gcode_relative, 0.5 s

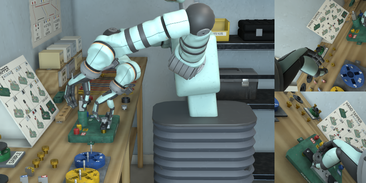R 362 147 71, 0 0 -100, 100 8 0, 25, tips 12 20 105, 20 57 105, 5 57 106. L 397 452 217, 0 0 -100, -94 34 0, 19, tips 13 -23 105, 20 -55 105, 5 -55 105. Base. Camera 133 1800 617, 6 -96 -26, -100 -6 -1

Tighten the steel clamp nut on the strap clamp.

T1 G91 G1 X-0.4 Y-0.2 Z-0.1 A0.1 B0.1 C58.7 S34.1
T1 M100 (thumb) 0.7 -3.8 0.2
T1 M100 (index) 0.0 3.9 0.1
T1 M100 (middle) 0.0 5.0 0.2
T2 G91 G1 X0.0 Y-0.3 Z0.1 A0.0 B0.0 C0.0 S19.3
